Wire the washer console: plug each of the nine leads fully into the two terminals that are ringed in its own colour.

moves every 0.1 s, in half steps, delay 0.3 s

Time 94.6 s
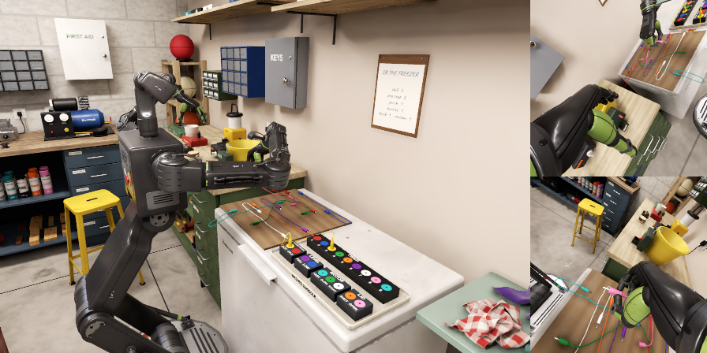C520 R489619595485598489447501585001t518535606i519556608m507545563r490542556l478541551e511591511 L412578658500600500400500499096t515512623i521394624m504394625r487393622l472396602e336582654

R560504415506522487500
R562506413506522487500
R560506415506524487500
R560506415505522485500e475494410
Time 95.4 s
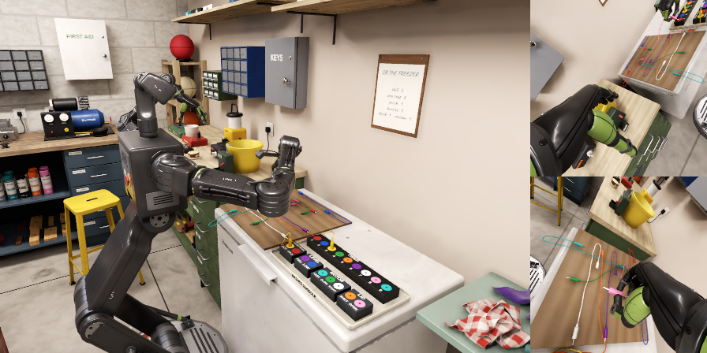C520 R516623559505600501479500598001t518535606i519556608m507545563r490542556l478541551e509592466 L412578658500600500400500499096t515512623i521394624m504394625r487393622l472396602e336583654

R559506416500522484500
R559508416500522484500
R561506418499524483500
R561506418499524483500
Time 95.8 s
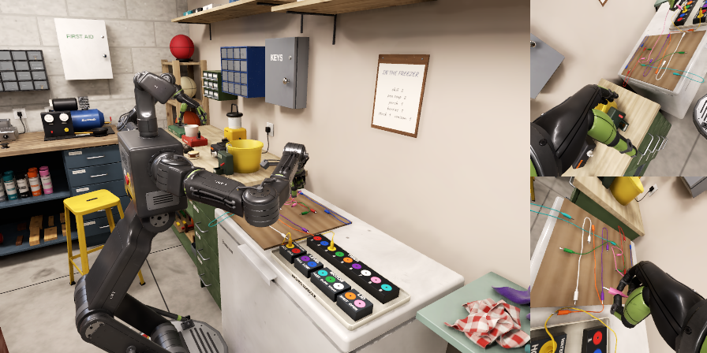C520 R530624540517599499496502600001t518535606i519556608m507545563r490542556l478541551e501591450 L412578658500600500400500499096t515512623i521394624m504394625r487393622l472396602e336583654

R561506418499522483500
R561508418499522483500
R561508418497522485500
R561508418495522485500
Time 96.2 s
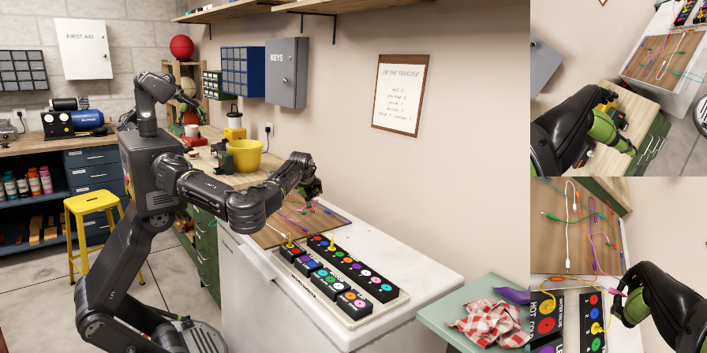C520 R544626522528596495514501599001t518535606i519556608m507545563r490542556l478541551e492590438 L412578658500600500400500499096t515512623i521394624m504394625r487393622l472396602e336583654

R559506419495522485500
R561506420495524485500
R561508420493524483500
R561508420492522485500
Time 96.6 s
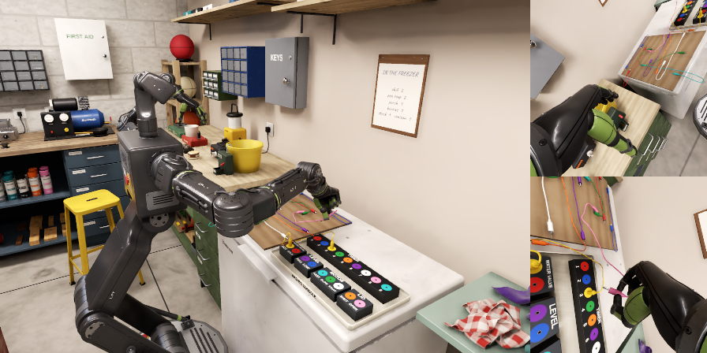C520 R558628504538592487531501595001t518535606i519556608m507545563r490542556l478541551e485588431 L412577658500600500400500499096t515512623i521394624m504394625r487393622l472396602e336583654

R561506420492522485500
R561508420492522485500
R561510420492522485500
R561516423492524485500
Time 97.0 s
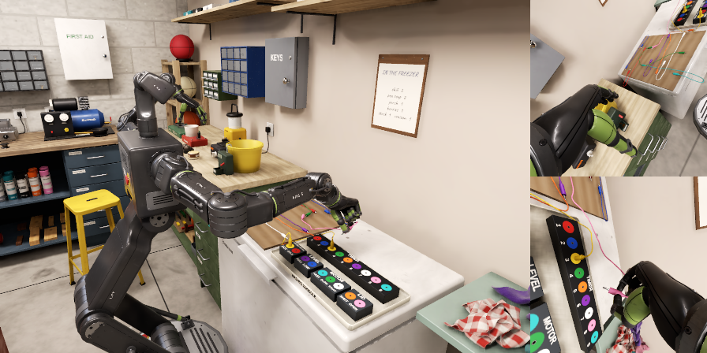C520 R572629486545586475547501588001t518535606i519556608m507545563r490542556l478541551e482587429 L412577658500600500400500499096t515512623i521394624m504394625r487393622l472396602e336583654

R557526428492524485500t500507497i502492496r499501500
R546546444491520487500
R530564462492516491500e516508512
R517560478495510493500e515508513
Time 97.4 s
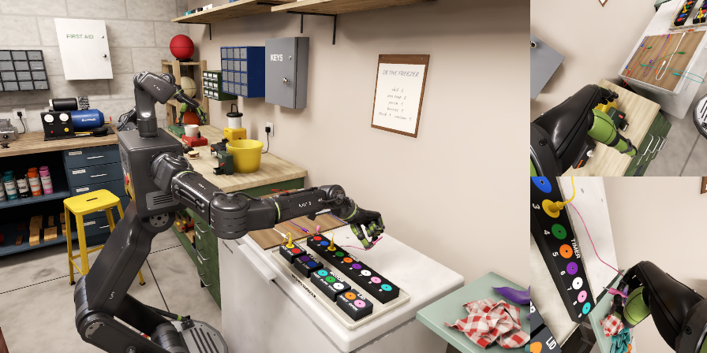C520 R586633468548579462562500579001t518535606i519556608m507545563r490542556l478541551e483588430 L412577658500600500400500499096t515512623i521394624m504394625r487393622l472396602e336583654

R509544489
R502532494
R501516496
hold
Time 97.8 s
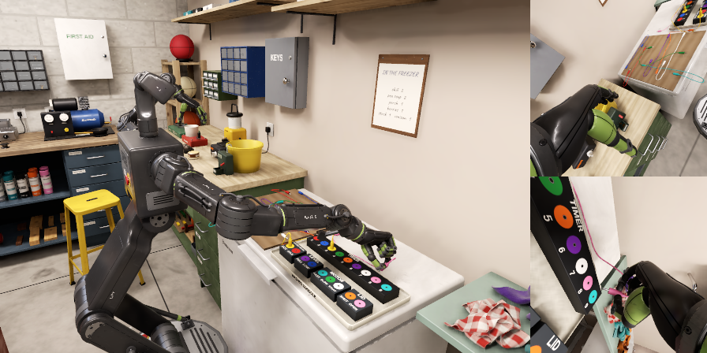C520 R592645460548575454570500572001t517534606i520555608m507545563r490543556l478541551e486591433 L412578658500600500400500499096t515512623i521394624m504394625r487393622l472396602e336583654

R499500502
hold
hold
hold
